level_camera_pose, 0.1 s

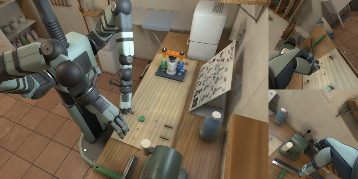R -110 466 277, 0 100 0, 82 0 -57, 81, tips 13 -10 103, 18 89 104, 3 90 105, -11 90 102. L -114 730 496, 0 100 0, 10 0 100, 0, tips 13 -32 104, 20 -45 106, 5 -40 105, -8 -34 50. Base. Camera 883, -7 75 66, 100 9 0
R473616319500600500582500443081t500500500i500500500m500500500r500500500 L471683374500600500510500600000t500500500i500500500m500500500r500500500 B500500500

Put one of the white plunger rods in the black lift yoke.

L480678384500600501510499600000t501495499i499505498r500500499
